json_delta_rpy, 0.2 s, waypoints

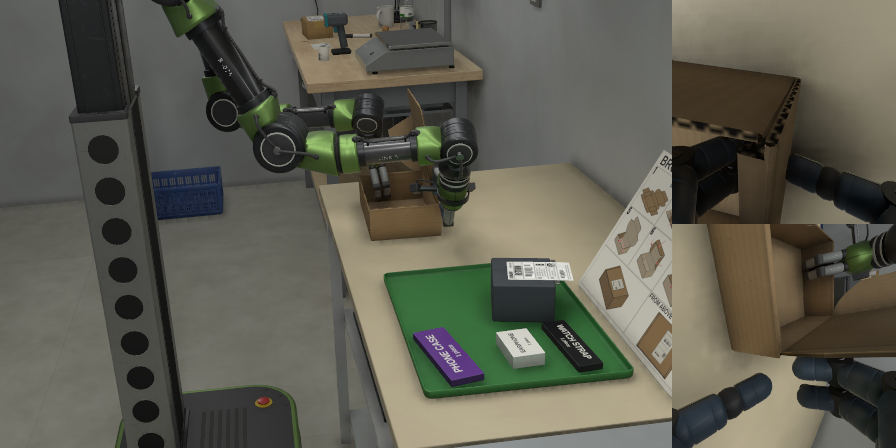R 587 -166 926, 1 86 -50, 1 50 86, 15, tips 0 -17 129, 12 14 130, -12 16 130. L 498 122 830, 12 -16 -98, 3 99 -16, 2, tips 0 8 122, 12 -11 130, -12 -12 129. Base. Camera 210 -1882 1589, 8 92 -38, 99 -11 -5

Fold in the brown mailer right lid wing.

{"right": {"position": {"x": -19.1, "y": 11.0, "z": -1.7}, "rotation": {"roll": 0.1, "pitch": 0.1, "yaw": 0.1}, "grip": 0.13, "thumb": {"thumb_x": 0.0, "thumb_y": 0.0, "thumb_z": 0.3}, "index": {"index_x": 0.0, "index_y": 2.5, "index_z": 0.5}, "middle": {"middle_x": 0.0, "middle_y": 0.5, "middle_z": 0.7}}, "left": {"position": {"x": -2.3, "y": -0.4, "z": -13.6}, "rotation": {"roll": 0.3, "pitch": 0.6, "yaw": 0.1}, "grip": 0.00, "thumb": {"thumb_x": 0.0, "thumb_y": -10.3, "thumb_z": -3.1}, "index": {"index_x": 0.0, "index_y": 14.9, "index_z": -6.8}, "middle": {"middle_x": 0.0, "middle_y": 13.5, "middle_z": -5.9}}, "base": {"forward": -0.1, "left": 0.1, "turn_left": 0.0}}
